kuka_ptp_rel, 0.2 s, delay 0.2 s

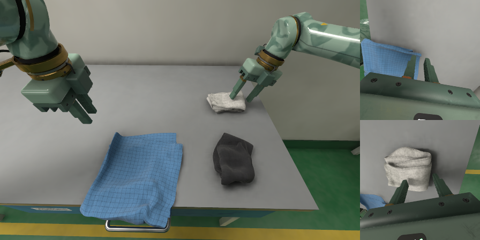R joints 120 38 -102 73 -94 94 -4, 656 -216 186, -3 30 -95, 12 -95 -30, 61. L joints 119 52 -78 121 144 -127 24, 495 218 266, 9 0 -100, 100 0 9, 21. Torso joints 125. Base. Head 0 48. Camera 253 0 515, 67 0 -74, 0 -100 0

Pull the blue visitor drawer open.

R: PTP_REL {A1 -0.32, A2 -0.01, A3 0.04, A4 0.16, A5 -0.05, A6 -0.39, A7 0.27}
